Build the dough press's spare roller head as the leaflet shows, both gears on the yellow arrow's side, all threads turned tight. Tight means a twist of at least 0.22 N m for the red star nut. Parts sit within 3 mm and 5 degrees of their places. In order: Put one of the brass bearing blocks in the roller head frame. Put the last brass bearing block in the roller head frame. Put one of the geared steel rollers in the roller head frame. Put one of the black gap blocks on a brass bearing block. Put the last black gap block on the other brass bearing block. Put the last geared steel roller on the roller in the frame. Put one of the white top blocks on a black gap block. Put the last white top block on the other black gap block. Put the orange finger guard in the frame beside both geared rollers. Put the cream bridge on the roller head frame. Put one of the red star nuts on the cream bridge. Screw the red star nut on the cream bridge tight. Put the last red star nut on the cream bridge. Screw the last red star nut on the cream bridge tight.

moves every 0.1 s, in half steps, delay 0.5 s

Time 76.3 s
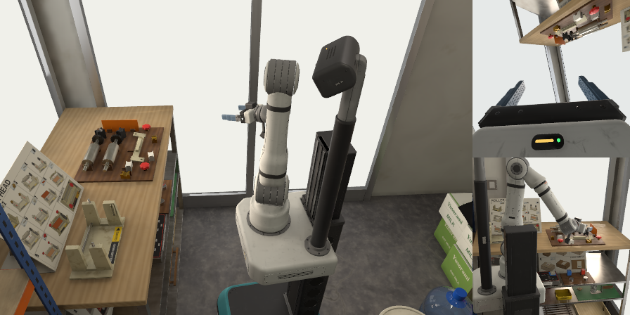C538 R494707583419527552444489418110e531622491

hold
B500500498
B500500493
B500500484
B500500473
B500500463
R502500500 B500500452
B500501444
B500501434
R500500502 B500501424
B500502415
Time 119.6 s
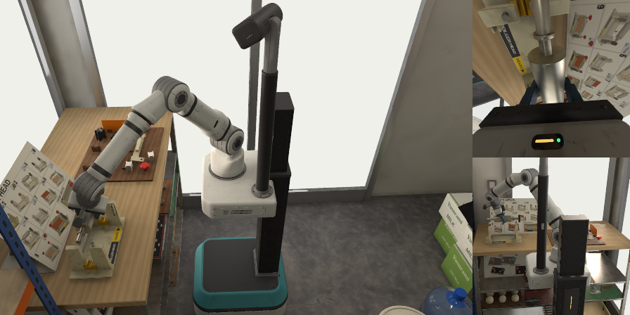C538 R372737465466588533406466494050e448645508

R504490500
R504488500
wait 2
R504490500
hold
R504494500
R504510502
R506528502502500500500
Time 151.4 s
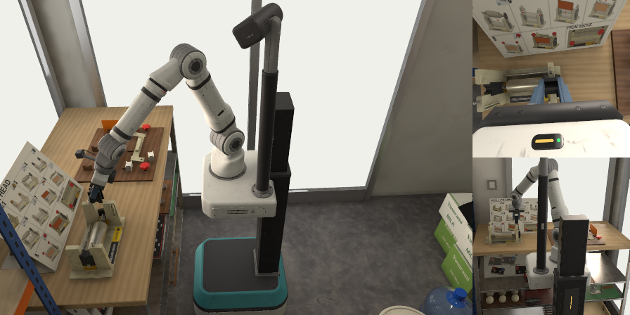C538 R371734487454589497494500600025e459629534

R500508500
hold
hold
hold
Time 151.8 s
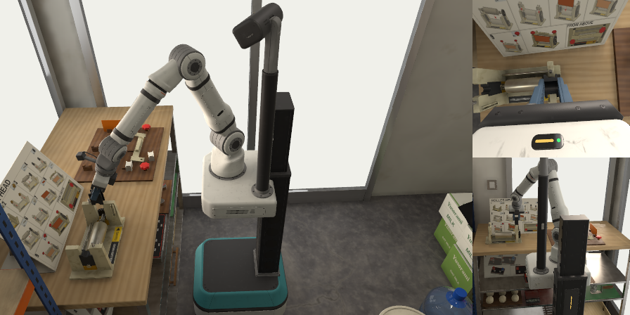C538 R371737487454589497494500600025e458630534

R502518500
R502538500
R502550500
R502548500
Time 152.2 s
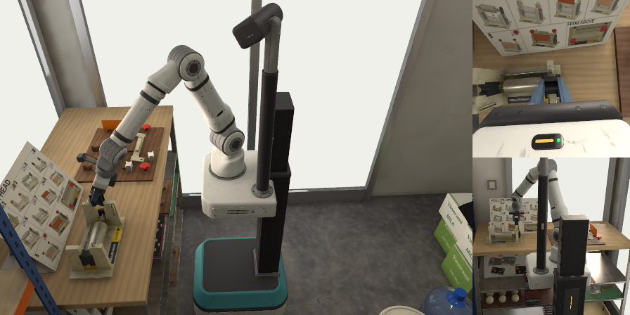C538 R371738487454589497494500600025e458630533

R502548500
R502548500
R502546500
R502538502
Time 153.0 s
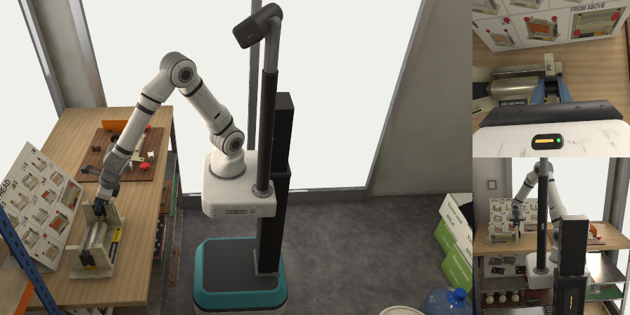C538 R371752487454589497494500600025e451634528

hold
R500500500500500500500
hold
hold
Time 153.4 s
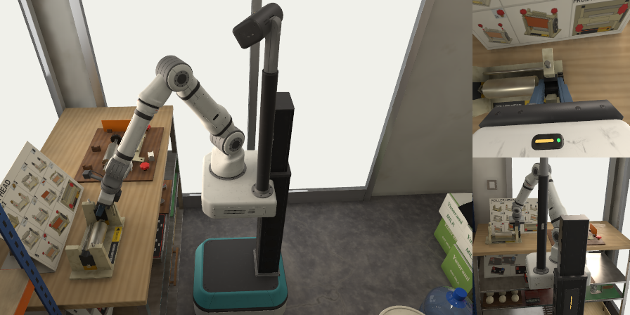C538 R371757487453588497494500600025e448636526

hold
hold
R500498500500500500510
R500498500500500500509
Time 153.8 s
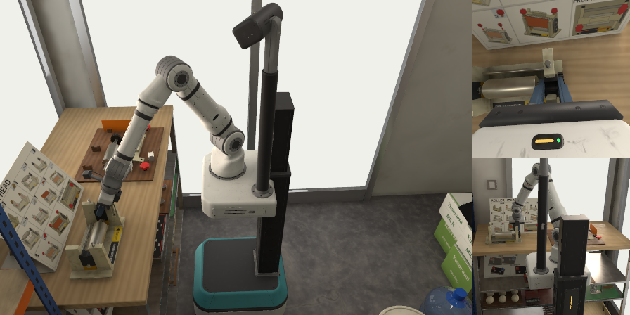C538 R371757487453588497494500600025e448636526

hold
hold
hold
hold
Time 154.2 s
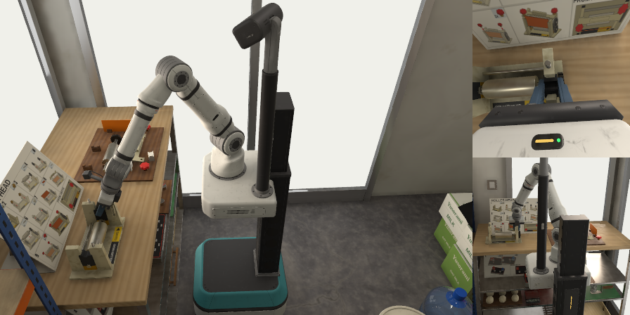C538 R371757487453588497494500600025e448636526

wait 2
R502474500500500498500
R504446500
R504422500
R502416504502498500500
R494426524508492503500
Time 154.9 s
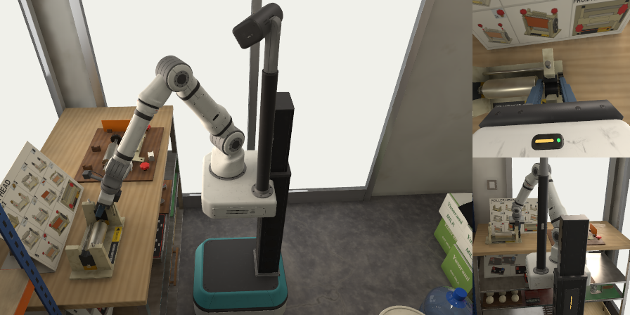C538 R371757487453588497494500600034e448636526

R488446549516482505507
R482472585526470508500
R476492613535462511528
R472504632545458511500
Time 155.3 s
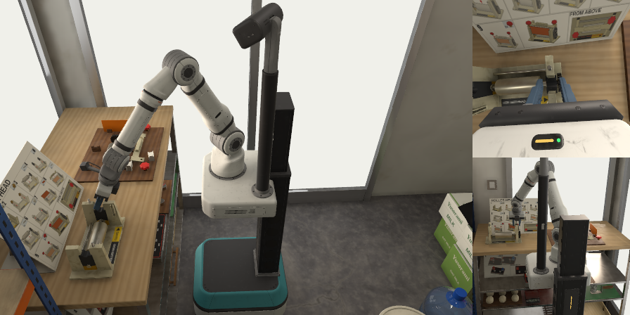C538 R371745487454589497494500600034e453633530

R472510638549456510517
R474514640552456504500
R476518641554458496500
R476524641555460488500
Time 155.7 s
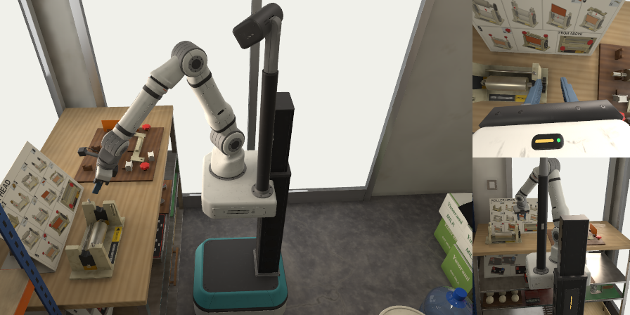C538 R369735500450586502478485596043e460628537

R476528639556460480500
R478532637552462472500
R480534633549464465500
R483534621543466463500
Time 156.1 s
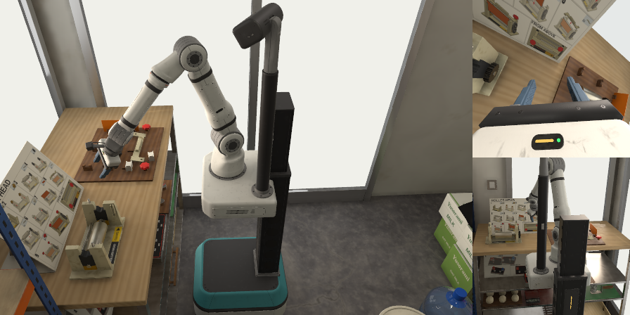C538 R363738529443581514451453574064e460627545

R486534607537470465500
R490530589528474470500
R491526576522478474500
R492520556518482479500
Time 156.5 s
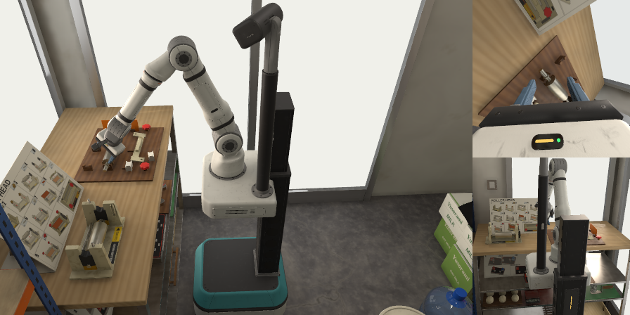C538 R359744558451582530427442536064e453629550

R493514540513488485500
R496506522
R499502508502498498500
hold
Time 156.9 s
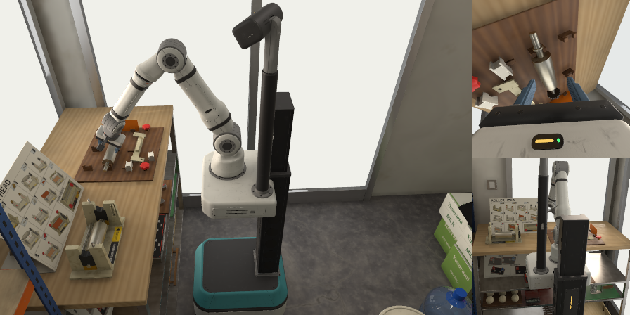C538 R356750579463584540410457506064e442634556

hold
hold
hold
hold
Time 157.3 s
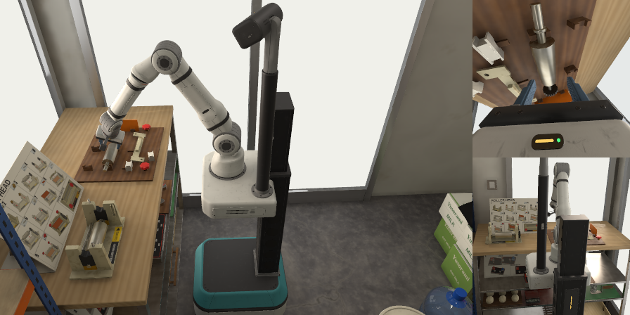C538 R355753586468584544406466496064e437636559

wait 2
R498518504
R493538508
R489550509
R489548509
R493540510
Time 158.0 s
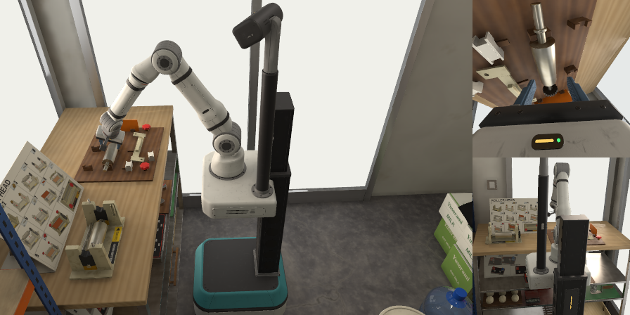C538 R355753586468584544406466496064e437636559

R495534508
R495532508
R496528506
R498518504
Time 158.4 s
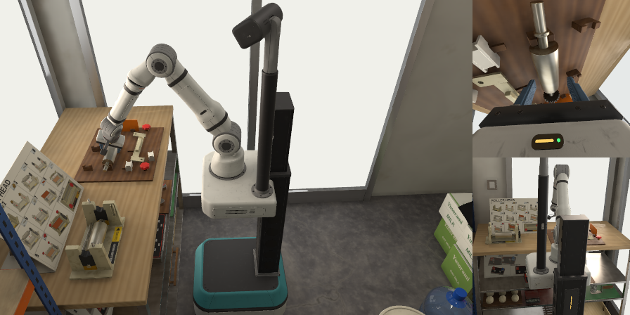C538 R353761588468584544406466496064e432640559

hold
R500500500
R500500500500500500460
R500500500500500500460
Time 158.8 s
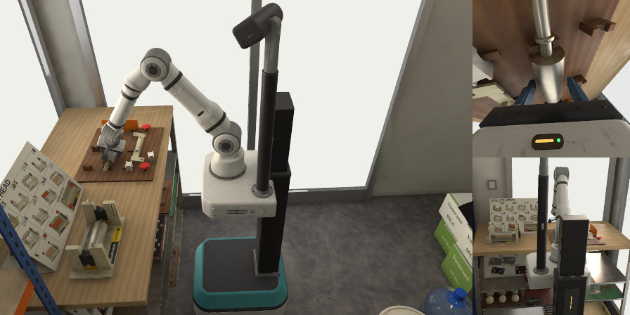C538 R352768589468584544406466496064e427644560

R500500500500500500460
hold
R500500500500500500460
R502500500500500500490
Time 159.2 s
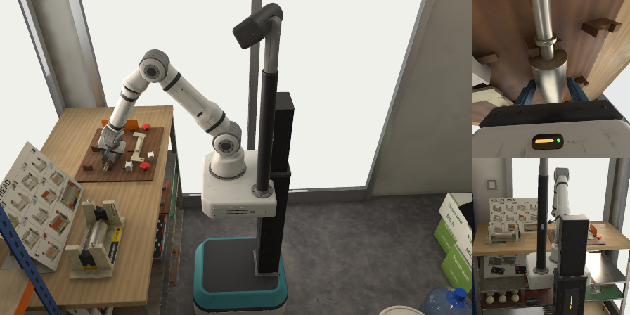C538 R352770590468584544406466496064e425646561

R502500500500500500490
R502500500500500500490
hold
hold
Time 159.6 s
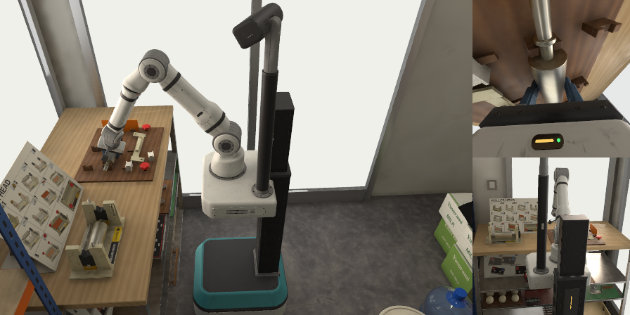C538 R352770590468584544406466496050e425646561

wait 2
R502472500
R502444494
R504416472500500504500
R510402441499500508500
R513408409499498510500
R514418387499496512500
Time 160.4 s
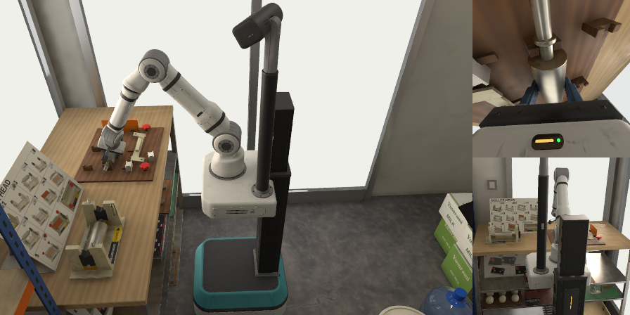C538 R352770590468584544406466496050e425646561

R517430377497494518500
R517434375496492522500
R517436373494490524500
R515440371492490524500
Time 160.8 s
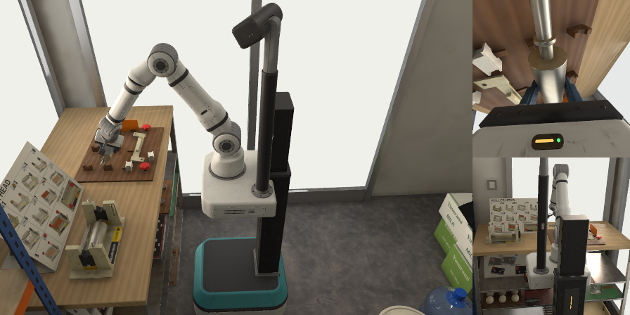C538 R353755582466584543407464497050e434639558

R517446369492490522500
R518450367491490519500
R520456365491492515500
R520460363491494507500
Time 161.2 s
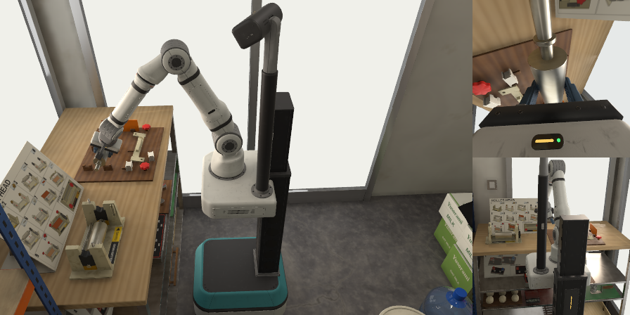C538 R356743557454580539412453494050e447632549

R522466363496496500500
R524472363499498492500
R528478366503502484500
R528482366508504478500
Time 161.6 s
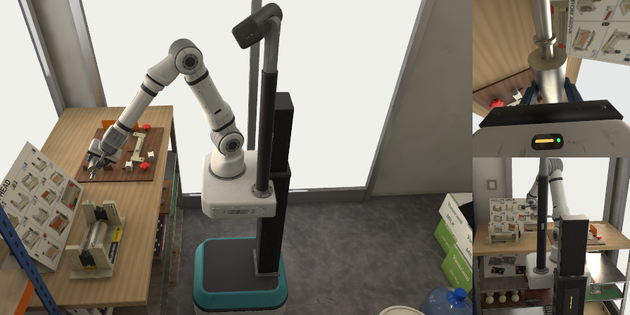C538 R360734529442575531420441492050e457629542

R528488366512506477500
R529494370516508477500
R526504386515508481500
R521512407513506485500
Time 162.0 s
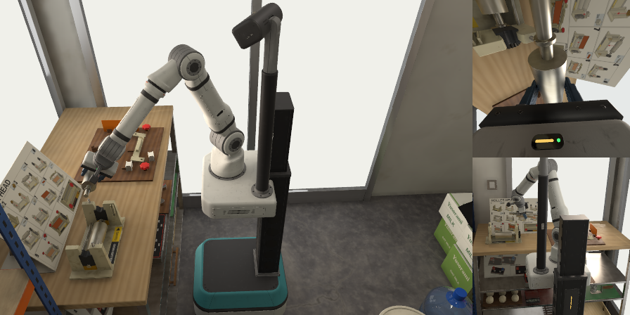C538 R365729502444578528417444492050e458630534

R512524447509504493500
R506532478
R502520498
hold
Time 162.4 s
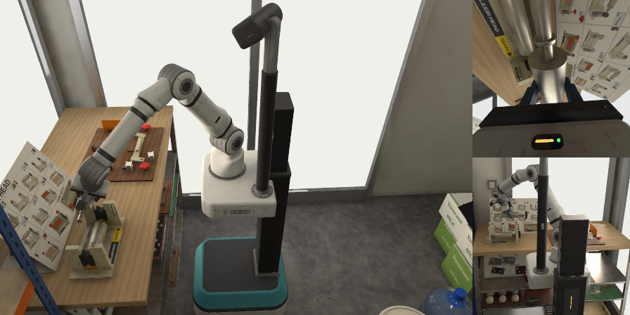C538 R371729475461584539408461493050e452639517

R502488500
hold
hold
hold
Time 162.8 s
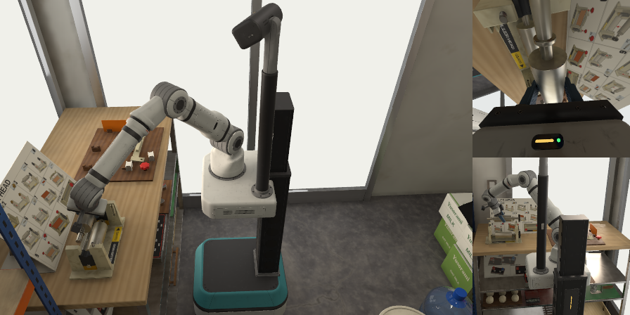C538 R373737465467584543406466494050e447648505

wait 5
R504488500
hold
hold
hold
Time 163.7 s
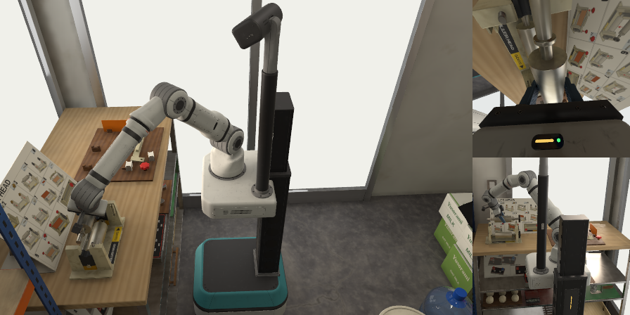C538 R372737465466584543406466494050e446649505

R504510500
R506528500
R506542500
R504544500
R504542500
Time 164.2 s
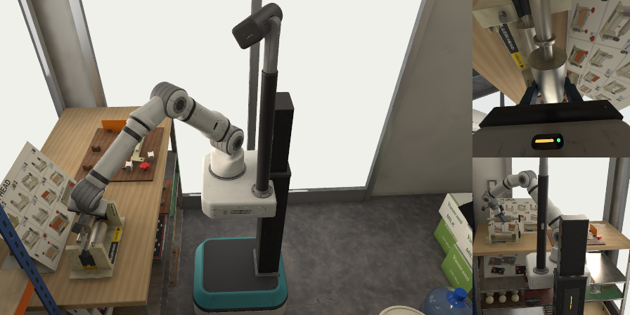C538 R373736465466584543406466494050e447648505

R502536500502500500500
R502524500
R504514500
R504508500
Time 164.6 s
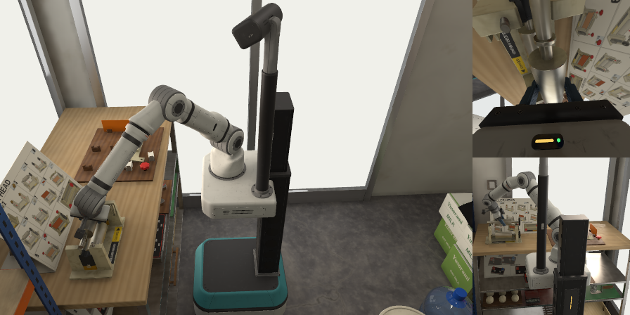C538 R373744465466584543406466494050e445650503

R504506500
R502502500
hold
hold
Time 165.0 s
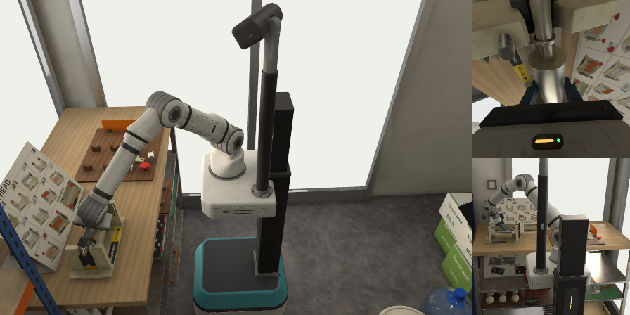C538 R373753465467584543406466494050e443654500

R502492498
hold
hold
R502492500
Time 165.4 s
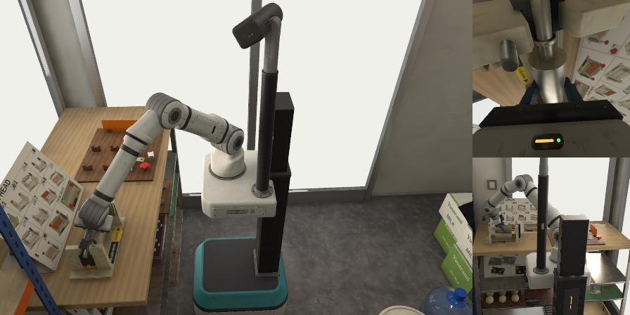C538 R373755465466584544406466494050e442655499

hold
hold
hold
hold
hold
R502498500500500500510
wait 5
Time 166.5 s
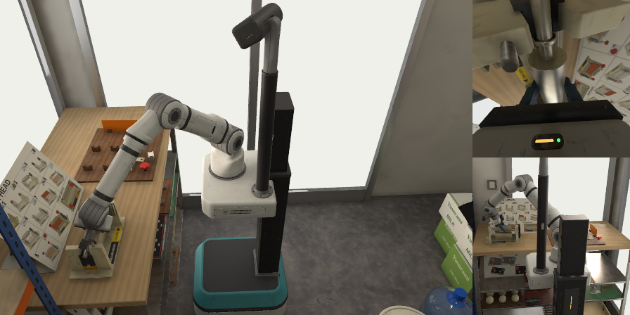C538 R373755465467584544406466494050e442655499

hold
hold
hold
R498502500
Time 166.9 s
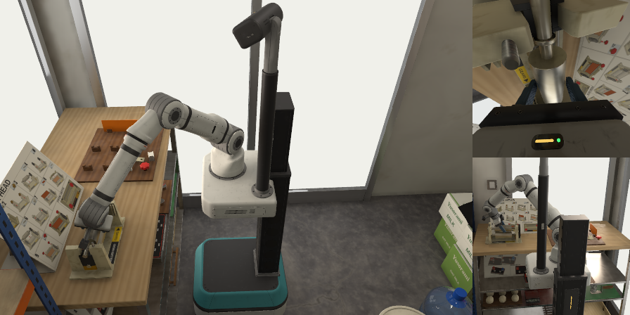C538 R373754465467584543406466494060e443655499

hold
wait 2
R502472502
R500446502
R500422502
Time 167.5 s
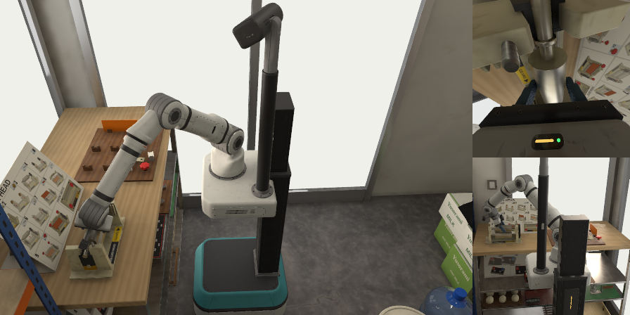C538 R373755465467584544406466494060e442655499

R500414502500502502500
R499420508496506506500
R501434520491512509500
R499458540485524519500
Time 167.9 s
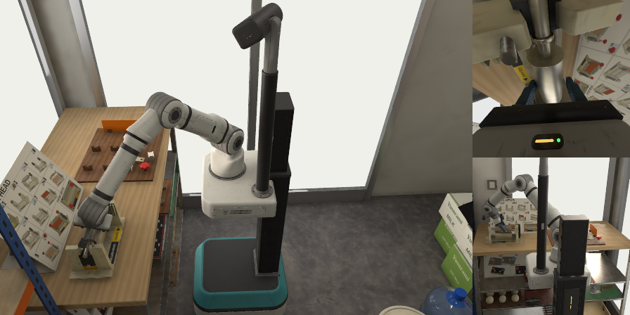C538 R373751465467584544406466494060e443655500

R498480558478536528497
R497490570471544534500
R499492576467546538500
R498494580463548541500
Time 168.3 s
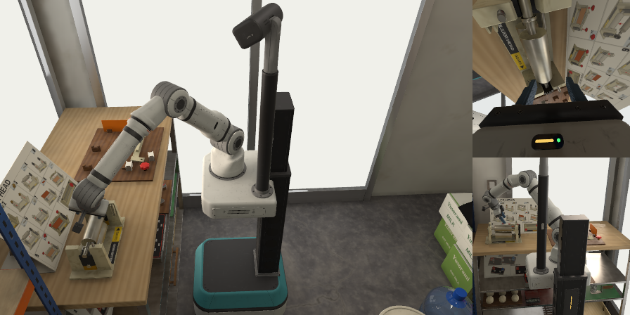C538 R373735466466584542407463497060e447648505

R498498580461548541500
R498502580461548541500
R498504580463548539480
R498508582463552537500
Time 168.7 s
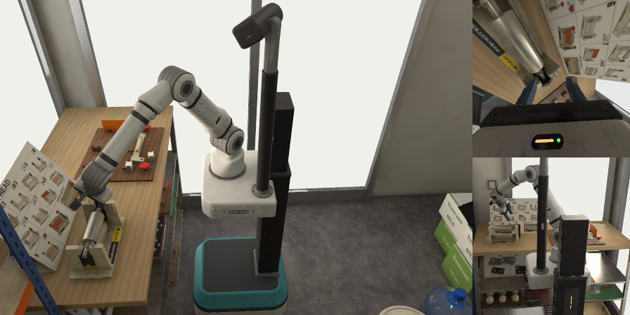C538 R372731479459583538420447528060e452640515

R498510586464554533500
R500514590464556531500
R501518592466560528500
R505524593468564522500
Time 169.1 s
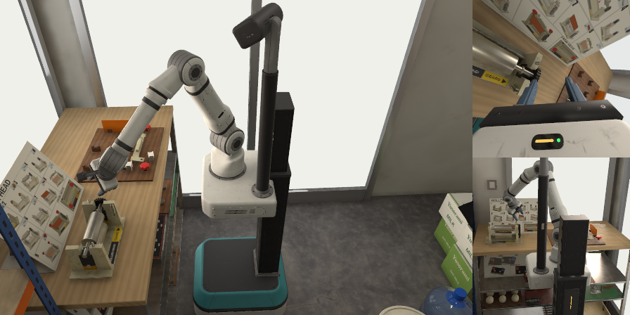C538 R372731496446578532454441566052e458632527

R505528595471566518500
R507534595473568514500
R507536595475568510500
R509538593479570507500
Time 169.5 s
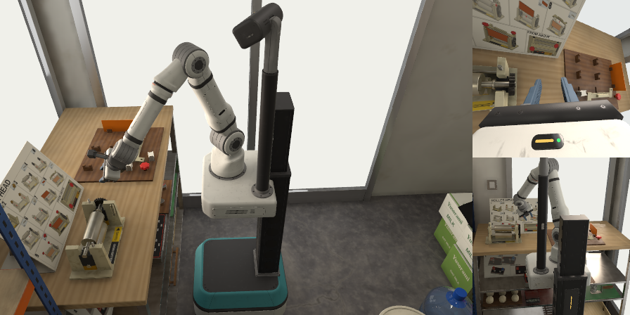C538 R372733514441573534498456590039e461629535

R510542591482572505500
R510546587486572505500
R510546585487568507500
R511544577491562509500
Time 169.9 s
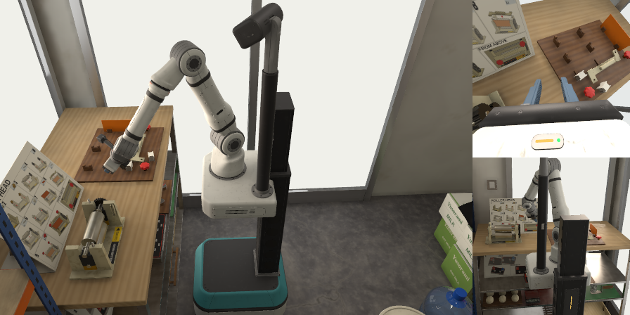C538 R373740534451575544545478587039e458629539

R509542569493556510500
R506538557493548508500
R505536546496536506500
R504536532498522504500
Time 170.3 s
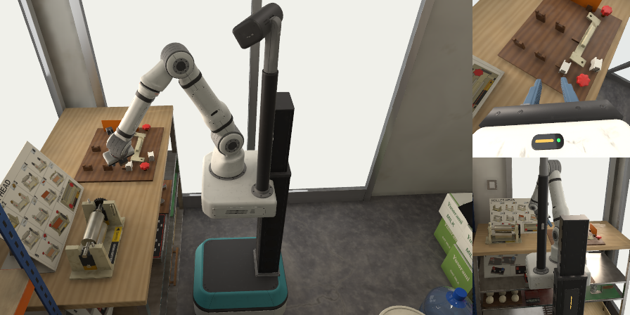C538 R375749553473580554583491555039e449632541

R501538520
R499526510500502500500
R500510504
hold
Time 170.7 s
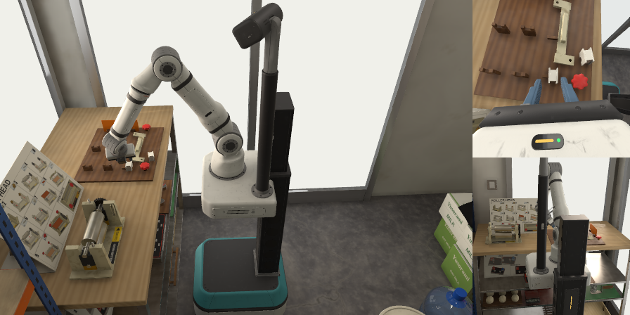C538 R377758566490582557598499519039e439636545

hold
hold
hold
hold
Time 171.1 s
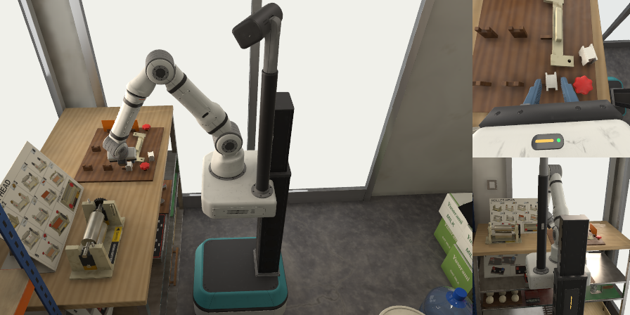C538 R377764570493582557599500513039e433640546

R500502500
R500506502
R500510504
R500510504
R500510504
R500508504
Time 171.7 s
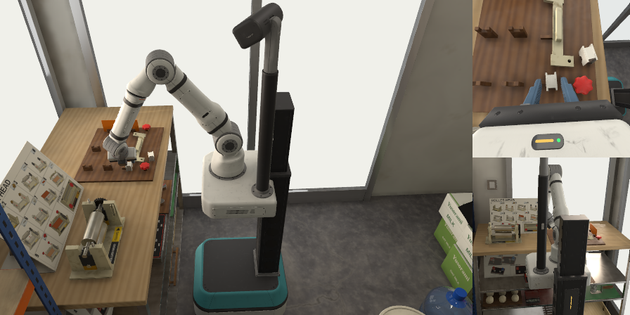C538 R377764570493582557599500513039e433640546

R500510504
R500510502
R500510502
R500508504
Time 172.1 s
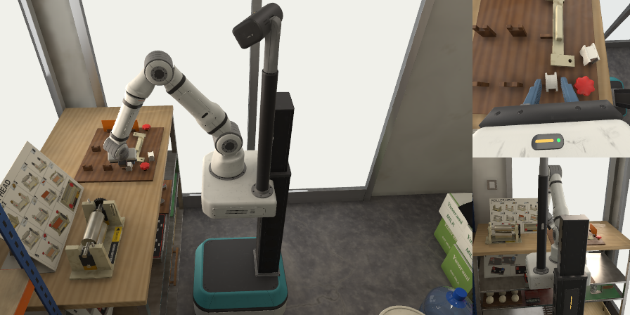C538 R377766571493582557599500513039e432641547

R500510504
R500510502
R500508502
hold
